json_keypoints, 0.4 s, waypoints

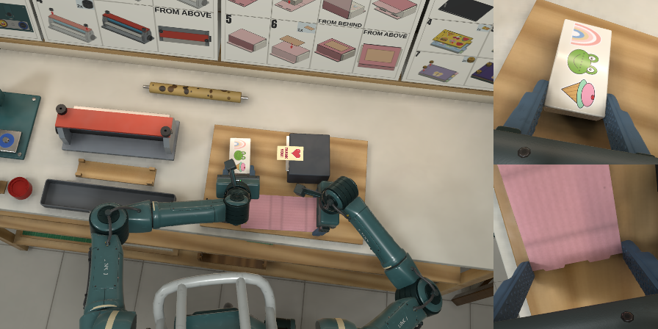R 437 -217 23, 0 16 -99, 100 -2 0, 95. L 552 -2 29, 72 0 -69, 1 -100 0, 58. Base. Camera 46 -39 1496, 34 1 -94, 4 -100 0
{"right": {"points": [436.5, -235.7, 141.9, 379.4, -215.5, 23.4, 494.4, -218.0, 23.4]}, "left": {"points": [465.0, -2.6, 112.5, 551.9, -40.8, 29.5, 551.4, 36.8, 29.5]}, "base": [0.0, 0.0, 0.000]}

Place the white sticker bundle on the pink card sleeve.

{"right": {"points": [411.6, -228.5, 147.0, 361.4, -198.3, 28.5, 470.2, -219.8, 28.8]}, "left": {"points": [453.1, 6.9, 135.6, 538.6, -31.8, 53.1, 541.7, 37.9, 53.2]}, "base": [0.0, 0.1, 0.000]}
